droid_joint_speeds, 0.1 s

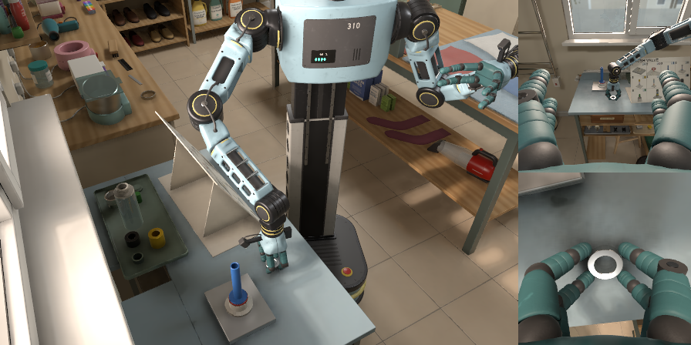R joints 57 36 -92 72 -111 62 28, 484 -224 15, 0 -1 -100, -97 -24 0, 27, tips 19 -21 131, 19 22 131, -19 23 131, -19 -20 131. L joints -11 20 50 130 -59 96 -137, 331 273 450, 40 -92 -7, -92 -40 -2, 112, tips 19 66 131, 19 -66 131, -19 -66 131, -19 66 131. Torso joints 812. Base. Camera 1267 -291 1015, -76 4 -65, 8 100 -3

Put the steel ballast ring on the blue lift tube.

[0.11, 0.03, -0.12, 0.26, -0.31, 0.16, 0.30, 0.50, 0.008, 0.029, 0.000, 0.000, -0.025, 0.000, 0.000, -0.023, 0.001, 0.000, -0.029, -0.011, 0.00, 0.00, 0.00, 0.00, 0.00, 0.00, 0.00, 0.00, 0.000, 0.000, 0.000, 0.000, 0.000, 0.000, 0.000, 0.000, 0.000, 0.000, 0.000, 0.000, 0.000, 0.000, 0.000, 0.00]
